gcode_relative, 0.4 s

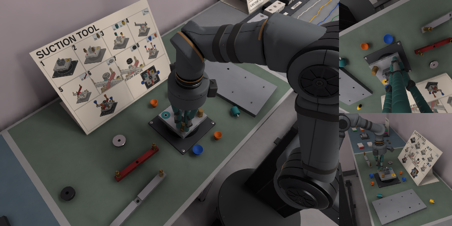R 256 -369 88, 1 0 -100, 94 33 0, 16. Camera 550 -136 675, -41 -41 -82, -71 70 0

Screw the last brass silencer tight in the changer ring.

G91 G1 X-0.4 Y-0.2 Z0.0 A0.2 B0.2 C-0.4 S30.8
